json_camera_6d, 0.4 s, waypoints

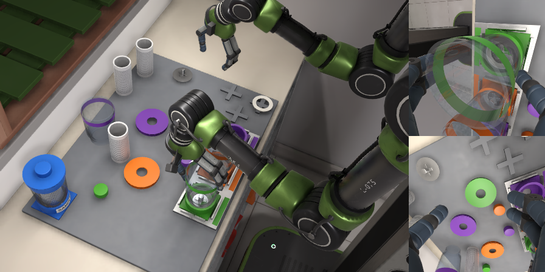R 31 -226 1294, -9 59 80, 75 57 -34, 72, tips 0 -45 145, 12 44 146, -12 44 147. L -4 107 1147, 36 73 58, -80 -7 59, 93, tips 0 55 145, 12 -55 146, -12 -55 146. Base. Camera 1918, 9 -59 -80
{"right": {"position": [0.031, -0.226, 1.294], "rotation": [0.653, -0.572, 0.496, 0.752, 0.567, -0.336], "gripper": 0.072, "thumb": [0.000, -0.045, 0.145], "index": [0.012, 0.044, 0.146], "middle": [-0.012, 0.044, 0.147]}, "left": {"position": [-0.004, 0.107, 1.147], "rotation": [-0.474, 0.676, -0.564, -0.805, -0.073, 0.589], "gripper": 0.093, "thumb": [0.000, 0.055, 0.145], "index": [0.012, -0.055, 0.146], "middle": [-0.012, -0.055, 0.146]}, "base": [0.000, 0.000, 0.000]}

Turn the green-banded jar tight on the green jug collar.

{"right": {"position": [0.031, -0.226, 1.294], "rotation": [0.653, -0.572, 0.496, 0.752, 0.567, -0.336], "gripper": 0.072, "thumb": [0.000, -0.045, 0.145], "index": [0.012, 0.045, 0.146], "middle": [-0.012, 0.045, 0.147]}, "left": {"position": [-0.004, 0.107, 1.148], "rotation": [-0.446, 0.691, -0.569, -0.817, -0.054, 0.574], "gripper": 0.093, "thumb": [0.000, 0.056, 0.145], "index": [0.012, -0.057, 0.146], "middle": [-0.012, -0.056, 0.146]}, "base": [0.000, 0.000, 0.000]}
